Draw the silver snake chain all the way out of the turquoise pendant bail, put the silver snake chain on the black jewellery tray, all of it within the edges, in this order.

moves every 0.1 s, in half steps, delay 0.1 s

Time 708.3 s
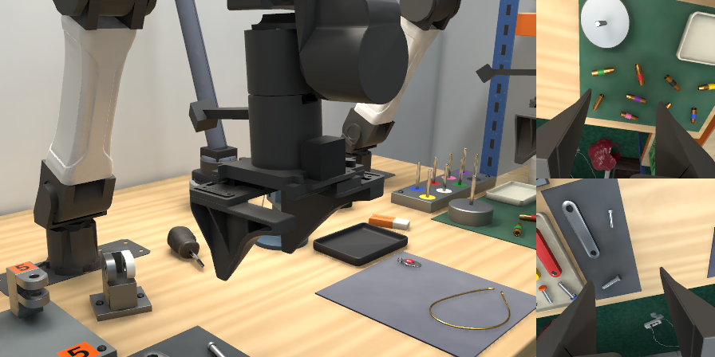C516 R499556374499600502571500570075 L605556478498600501571500570075

hold
R500498508500498497500
R498496524499496493497
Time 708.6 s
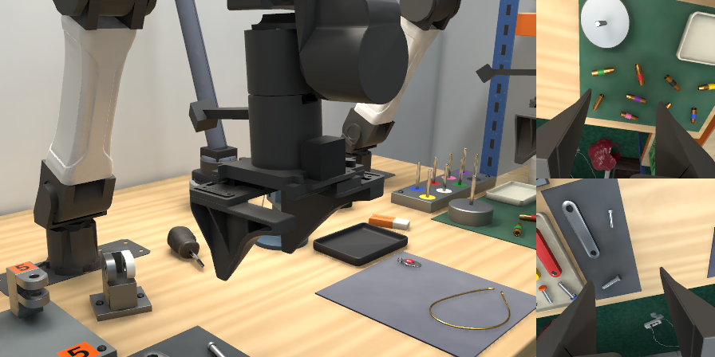C516 R499556374499600502571499570075 L605556478498600501571500570075

R497490548497492483500
R498484578496488476494
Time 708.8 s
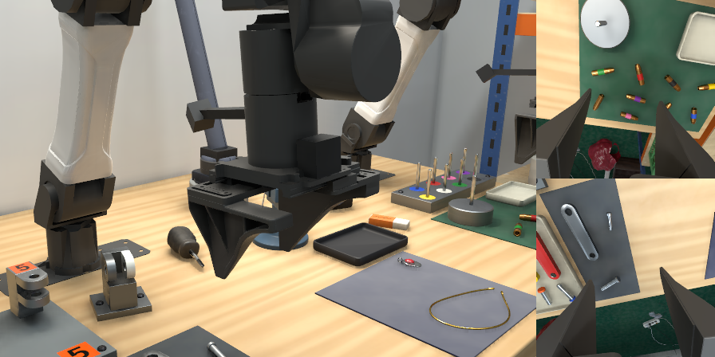C516 R499556376501600502570498571075 L605556478498600501571500570075

R498482600496484467500
R495484614496482465492
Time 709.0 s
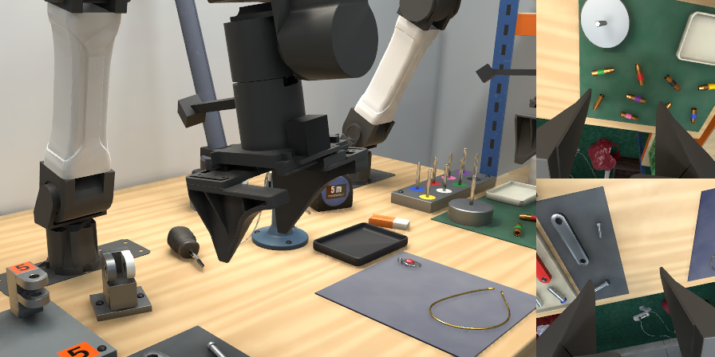C516 R499554384510600500566493574074 L605556478498600501571500570075

R492490620496482465500
R489496623496484465497
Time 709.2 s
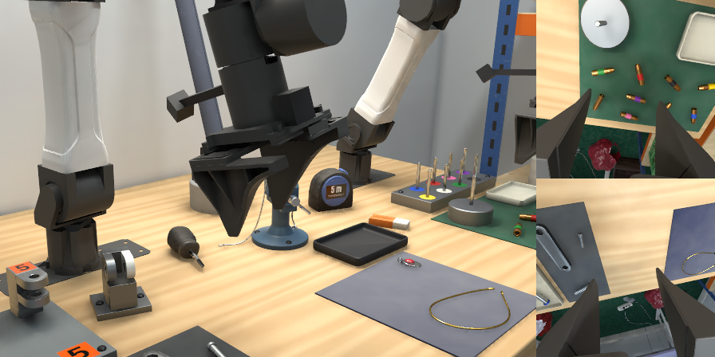C516 R499553395522597500560486579067 L605556478498600501571500570075

R486504623496484465500
R483510623496484465500
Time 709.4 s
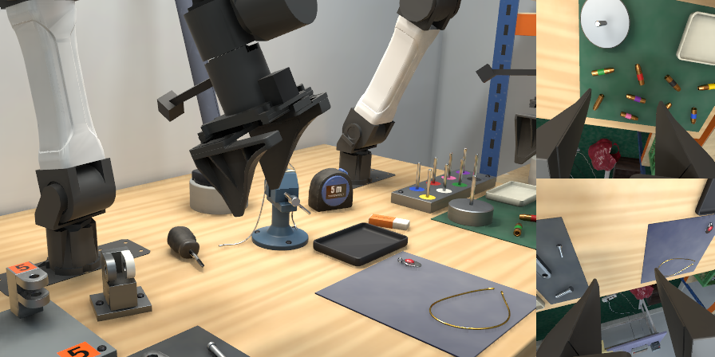C516 R499553406534594499554481582064 L605556478498600501571500570075

R482514621496484467500
R480520617496484467495
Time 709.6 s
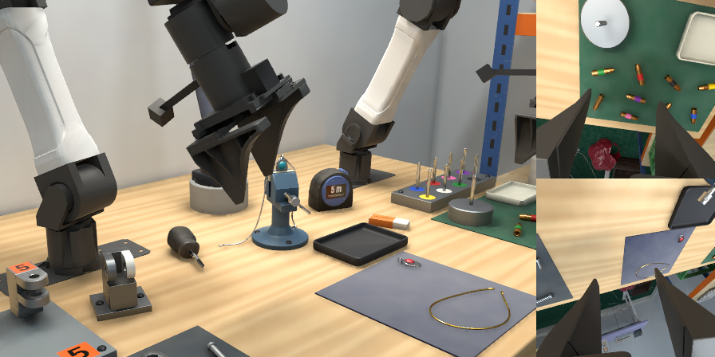C516 R497553417546589500546476586064 L605556478498600501571500570075

R478528617495484466500
R473536613495486466500
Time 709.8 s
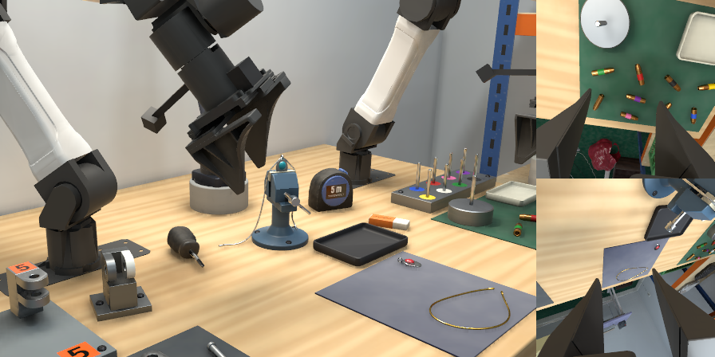C516 R496555428556583502537473589059 L605556478498600501571500570075

R473540607496486467500
R473544599495488469497
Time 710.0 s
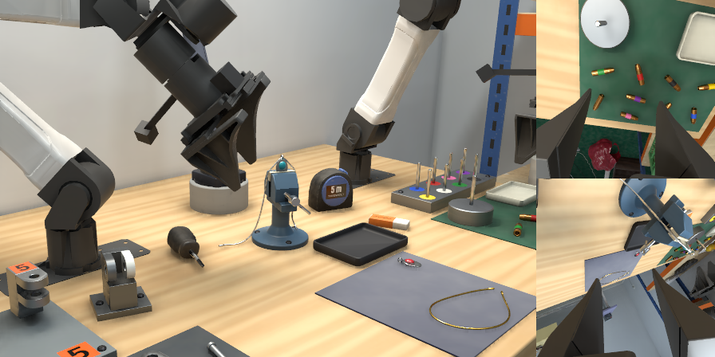C516 R494558439565576505528470591059 L605556478498600501571500570075

R478540580496490473500
R482530556497494480500
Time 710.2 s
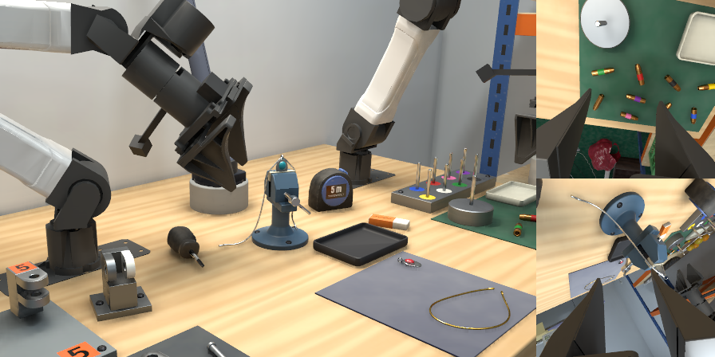C516 R492562449572569507520469593056 L605556478498600501571500570075

R490520532499498490500
R494510514499500496500
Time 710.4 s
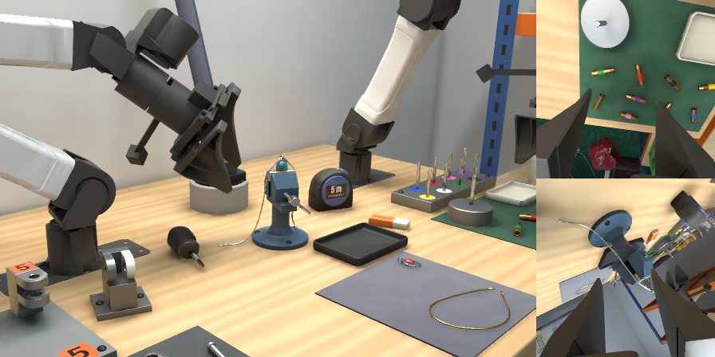C516 R490564454576564509515469594056 L605556478498600501571500570075

hold
hold
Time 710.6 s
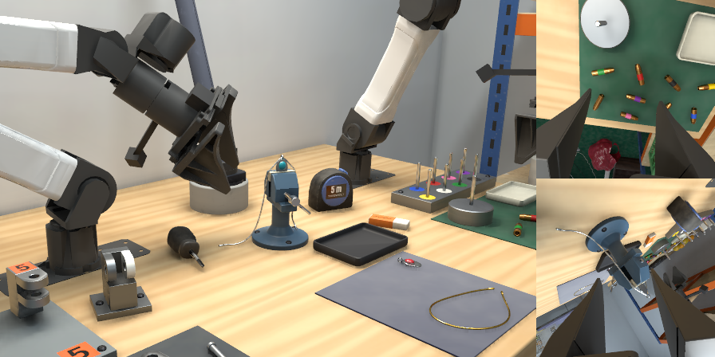C516 R490565455577563510514468594056 L605556478498600501571500570075

R501508499499504501495
R504514496
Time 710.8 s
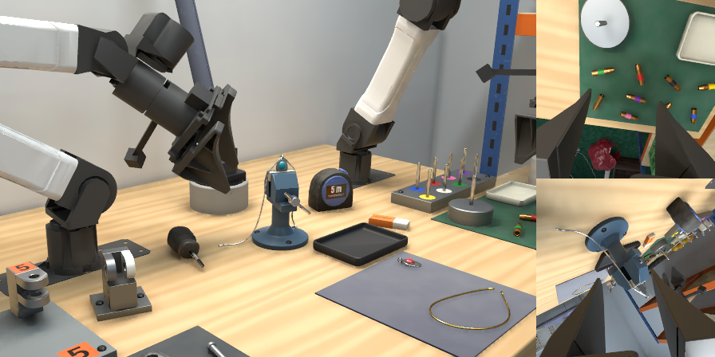C516 R490565455577563510515468594054 L605556478498600501571500570075

R509520492497502503487
R517532486493500504500
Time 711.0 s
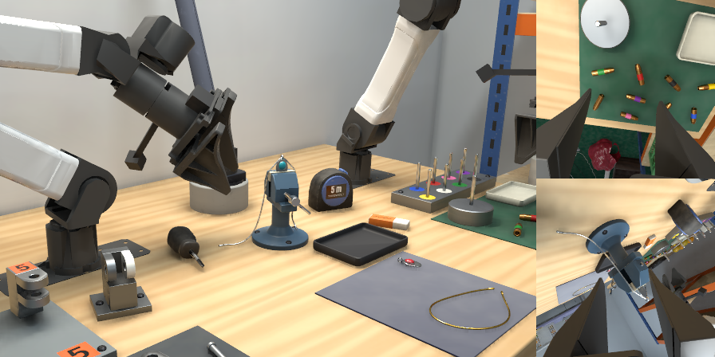C516 R490566455576564509516469594040 L605556478498600501571500570075

R523544486493498507491
R526552486491496508500
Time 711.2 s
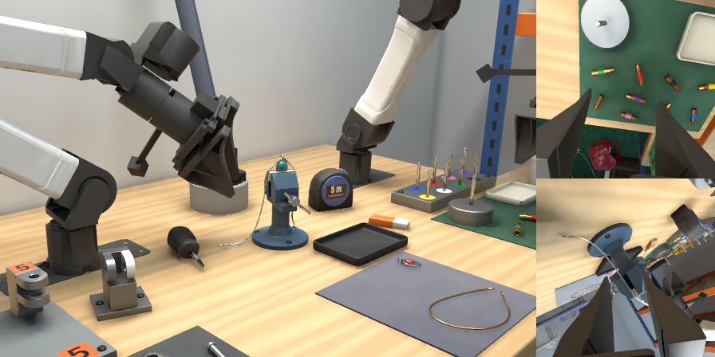C516 R492569454575566507516471594029 L605556478498600501571500570075

R524550485493498507500
R523546489494498506500
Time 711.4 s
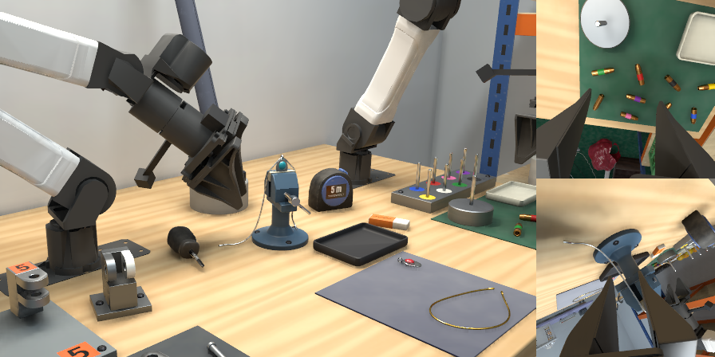C516 R495574452573568506517474595029 L605556478498600501571500570075

R517540495
R514530497
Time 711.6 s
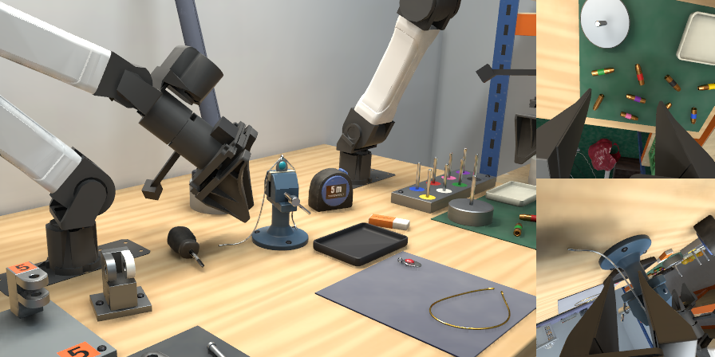C516 R497578451572569505517475595029 L605556478498600501571500570075

R508518500499498501497
R506510500500498500497
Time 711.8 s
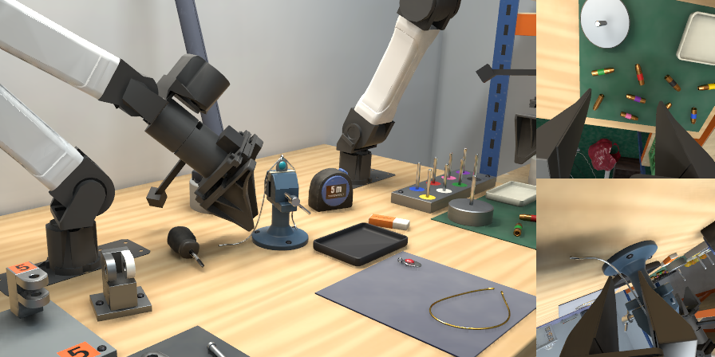C516 R498580451572569505517476596029 L605556478498600501571500570075

hold
hold
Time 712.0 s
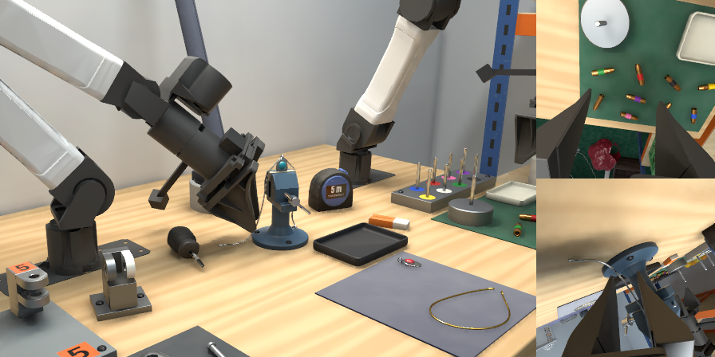C516 R499581451572569505517476596026 L605556478498600501571500570075

R499504501499498501500
hold
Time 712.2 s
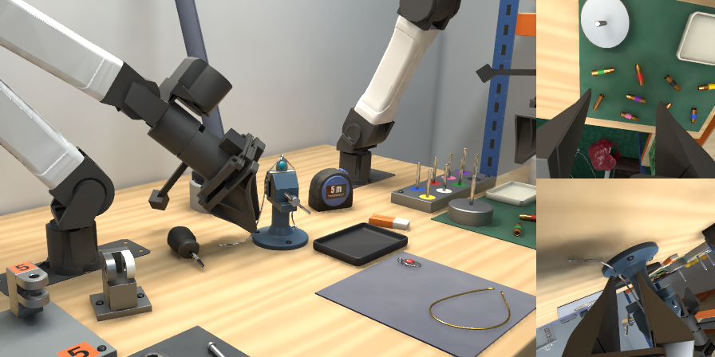C516 R499581451572569505517476596026 L605556478498600501571500570075

R499502499
hold
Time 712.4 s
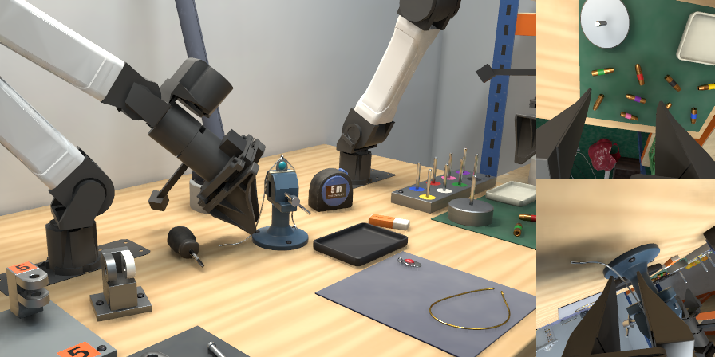C516 R499581451572570505517476596026 L605556478498600501571500570075

hold
hold
R500500500500498500474
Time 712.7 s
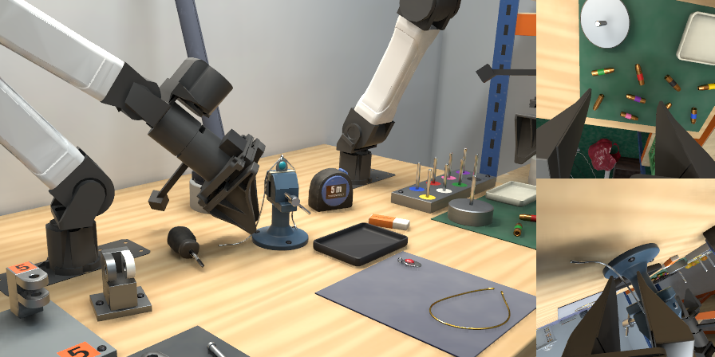C516 R499581451572570505517476596026 L605556478498600501571500570075

hold
hold
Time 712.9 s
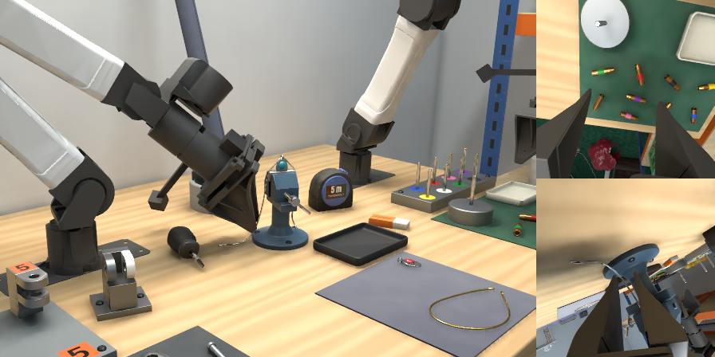C516 R499581451571570505516476596009 L605556478498600501571500570075

hold
hold
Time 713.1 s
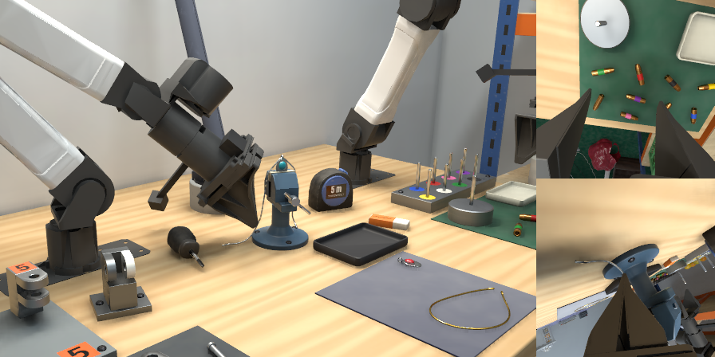C516 R499581451571570505516476596000 L605556478498600501571500570075

hold
R499496499
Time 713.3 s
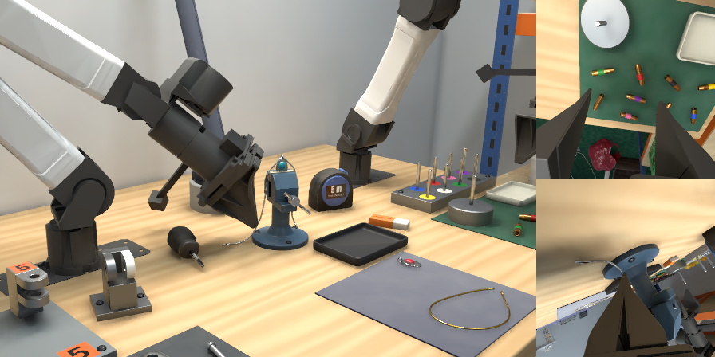C516 R499581451571570505516476596000 L605556478498600501571500570075

R497488494
R493474487497498503500
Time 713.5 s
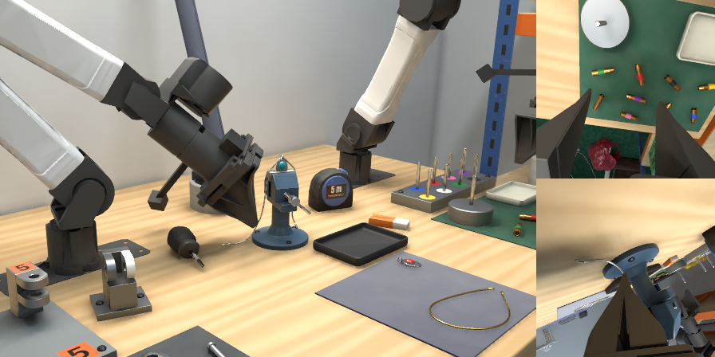C516 R498581451571570505516476596000 L605556478498600501571500570075

R490454479496496504500
R489436469494494506500
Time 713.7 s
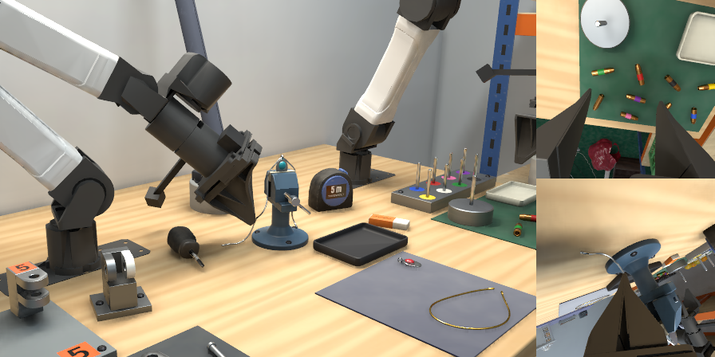C516 R497578449570571505516478596000 L605556478498600501571500570075

R488426459493492507500
R486424443491490508500
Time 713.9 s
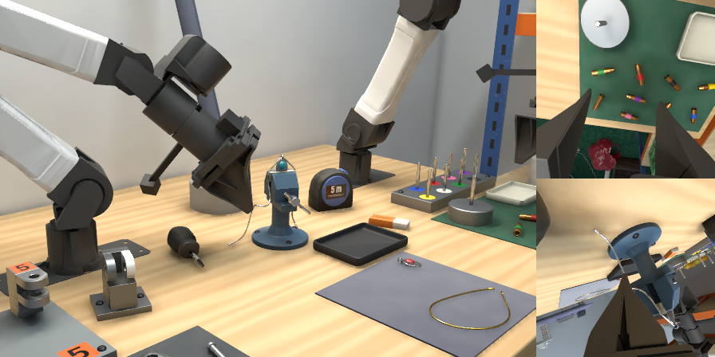C516 R496572446569572505514480597000 L605556478498600501571500570075

R485426431491490508500
R485430419491490508500
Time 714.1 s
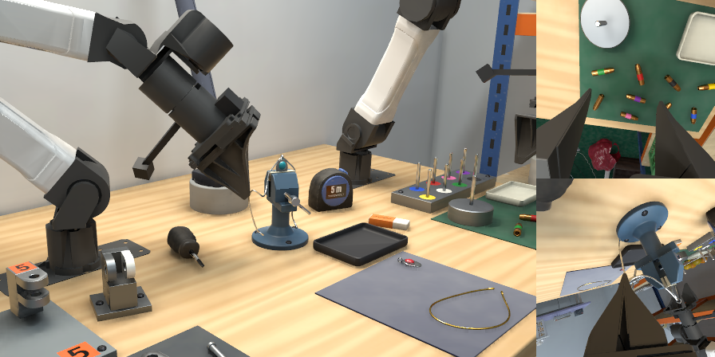C516 R495565441566575505512483598000 L605556478498600501571500570075

R484436412490490507500
R483444408490488507500
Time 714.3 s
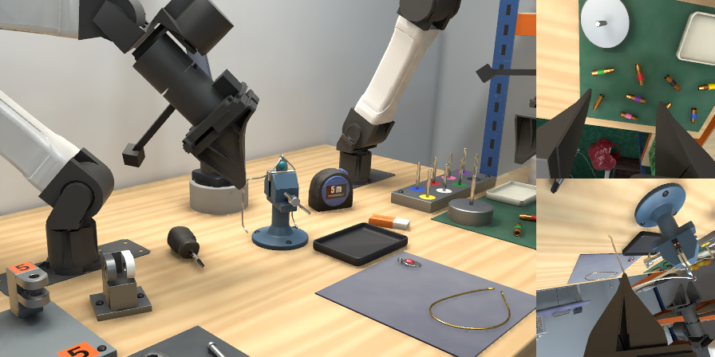C516 R493559433563577504510487599000 L605556478498600501571500570075

R478456404491488508500
R476464401491488508500
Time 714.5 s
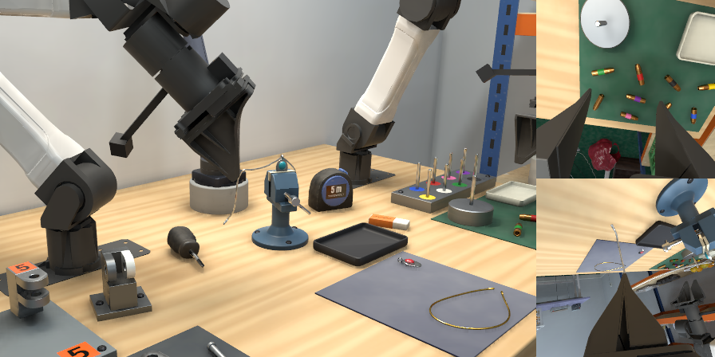C516 R491555424561579503508491599000 L605556478498600501571500570075

R473476398491488508500
R470484401491488508500
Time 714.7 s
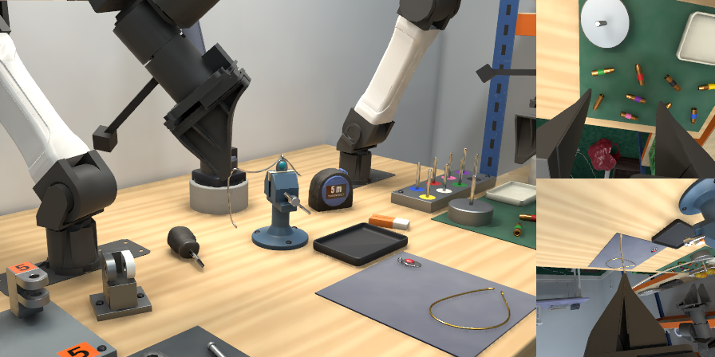C516 R489551414558581502505494600000 L605556478498600501571500570075

R468490405493488510500
R473490421494488506500
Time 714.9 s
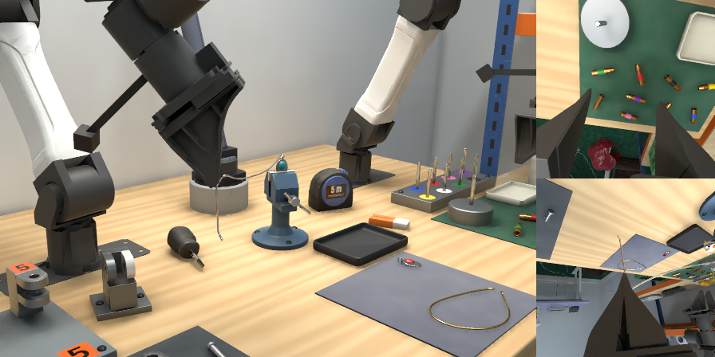C516 R486550405555583501502497600000 L605556478498600501571500570075

R479494442496490504500
R488496465
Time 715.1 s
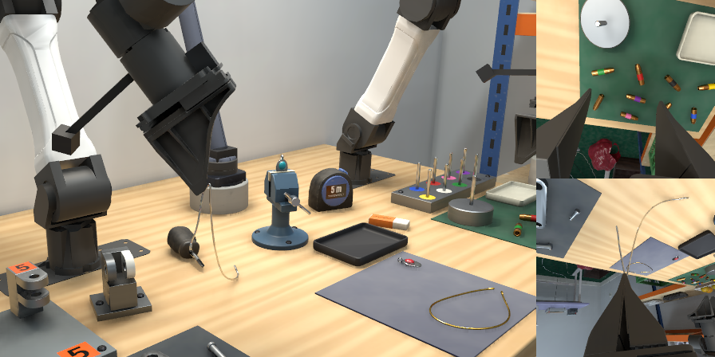C516 R483550397553585501499499600000 L605556478498600501571500570075

hold
R500496494
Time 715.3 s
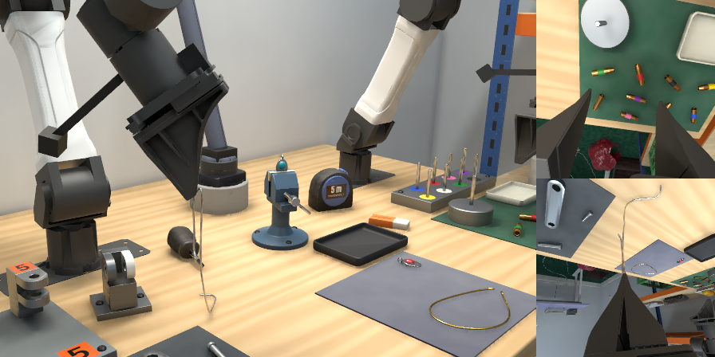C516 R482550395552585501498500600000 L605556478498600501571500570075

hold
hold
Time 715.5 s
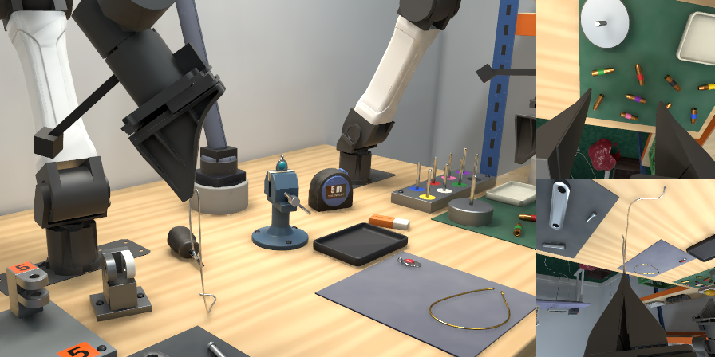C516 R482550395552585502497500600000 L605556478498600501571500570075

hold
hold
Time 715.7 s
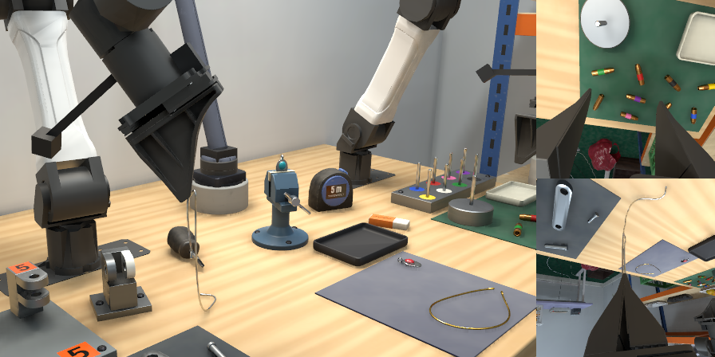C516 R482550395552585502497500600000 L605556478498600501571500570075

hold
hold
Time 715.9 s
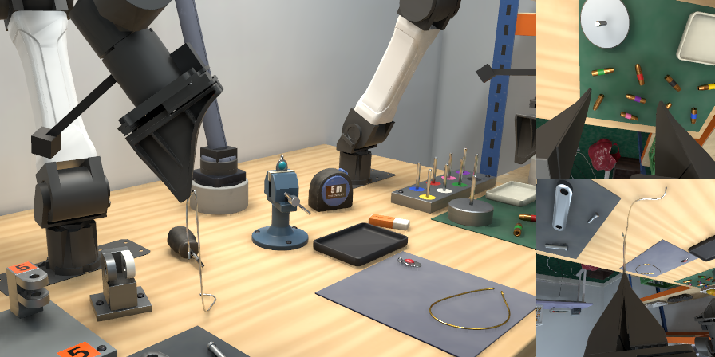C516 R482550395552585502497500600000 L605556478498600501571500570075

hold
hold
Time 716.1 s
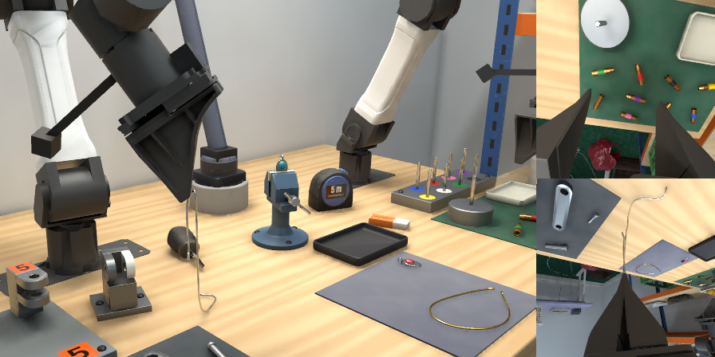C516 R482550395552585502497500600000 L605556478498600501571500570075

hold
hold
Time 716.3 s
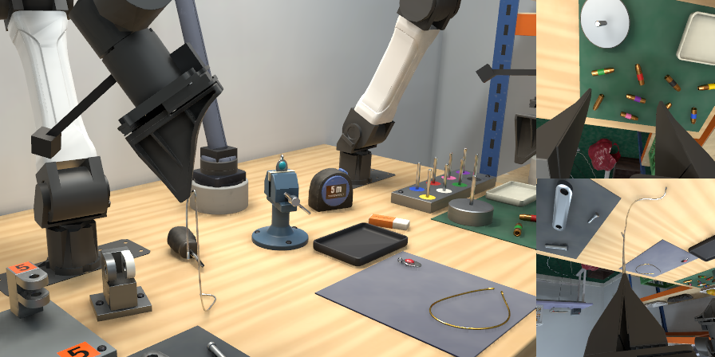C516 R482550395552585501497500600000 L605556478498600501571500570075

hold
hold
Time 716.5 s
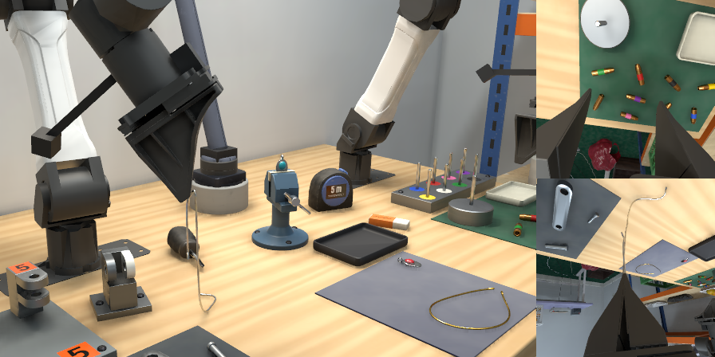C516 R482550395552585501497500600000 L605556478498600501571500570075

hold
hold
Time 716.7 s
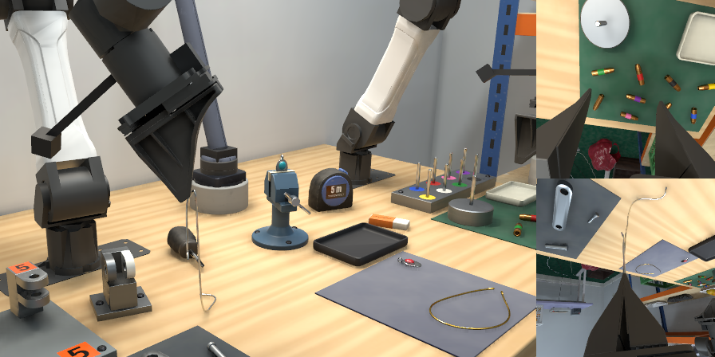C516 R482550395552585501497500600000 L605556478498600501571500570075

hold
hold
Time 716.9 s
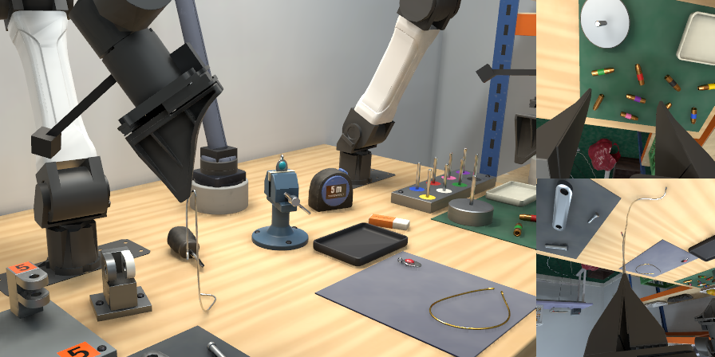C516 R482550395552585501497500600000 L605556478498600501571500570075

hold
hold
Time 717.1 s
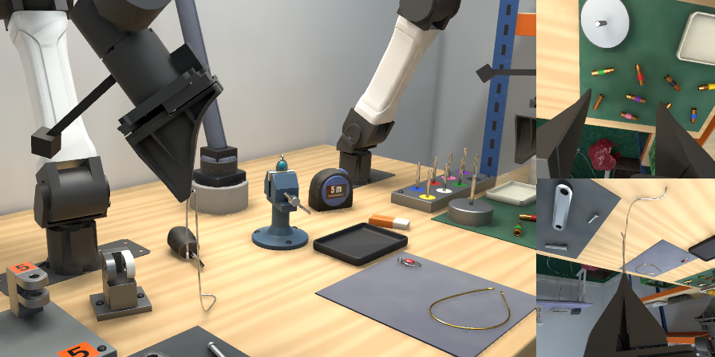C516 R482550395552585501497500600000 L605556478498600501571500570075

hold
hold
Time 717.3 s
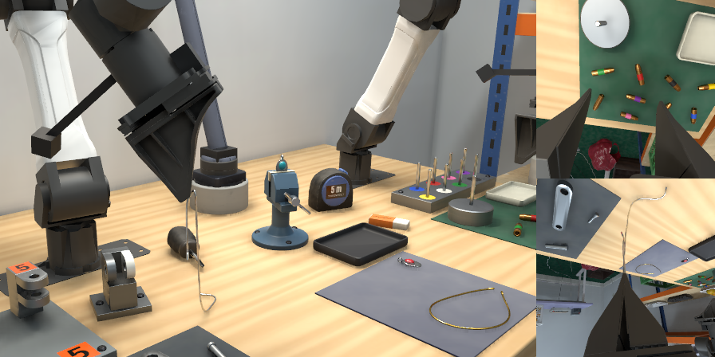C516 R482550395552585501497500600000 L605556478498600501571500570075

hold
R508490506500498497500
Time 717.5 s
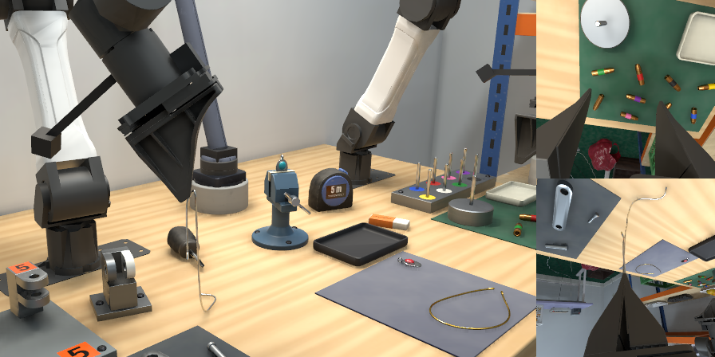C516 R482550395552585501497500600000 L605556478498600501571500570075

R518484516500494497500
R535474536499490499500
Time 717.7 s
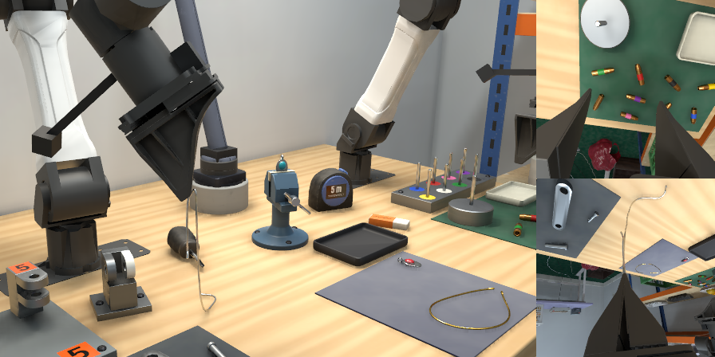C516 R483549395552585502497500600000 L605556478498600501571500570075

R552466553499486499500
R566458567500482500500
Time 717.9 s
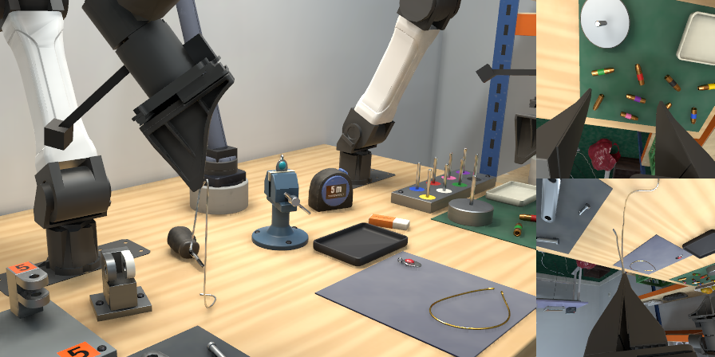C516 R486547399552585504493500600000 L605556478498600501571500570075

R573456574500482500500
R578456580499482501500
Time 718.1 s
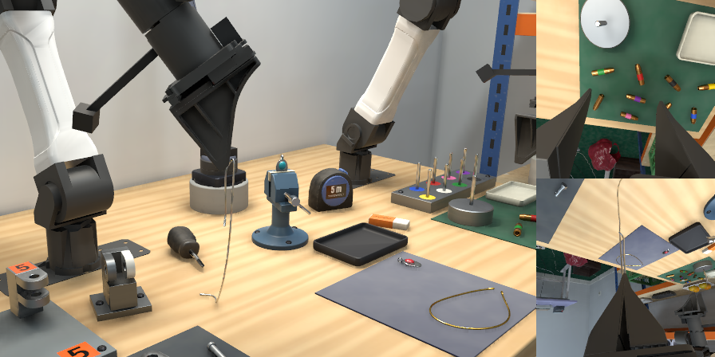C516 R492543405552585508486500599000 L605556478498600501571500570075

R578458580499482501500
R581458580499482501500
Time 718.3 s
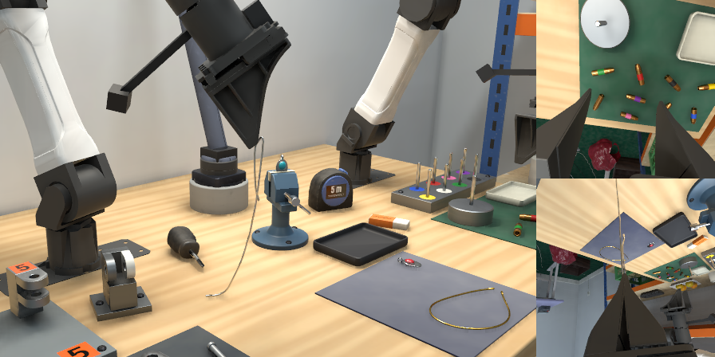C516 R499539413551585511480500598000 L605556478498600501571500570075

R583458581499480499500
R583458581499480499500
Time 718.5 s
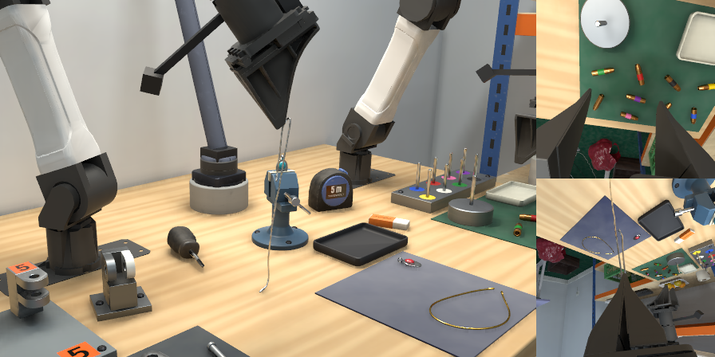C516 R507535420550586514473500596000 L605556478498600501571500570075

R581458580500480500500
R578462577499482501500
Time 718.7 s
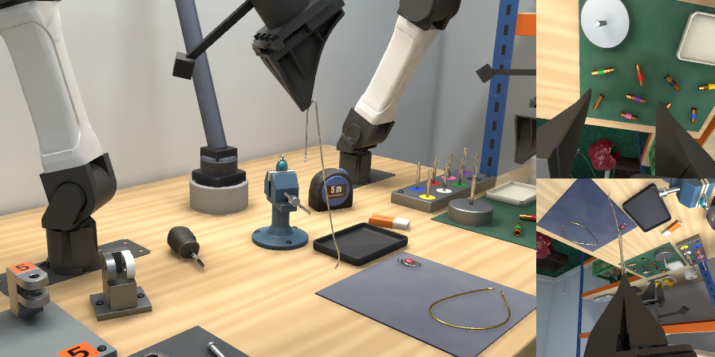C516 R514531427549585517467500594000 L605556478498600501571500570075

R571468573499482501500
R562476566499484501500
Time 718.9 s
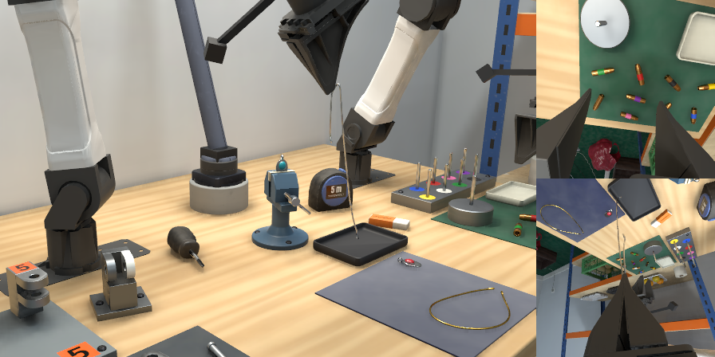C516 R522528435548585520461501592000 L605556478498600501571500570075

R553482554501486501500
R542490546501488501500
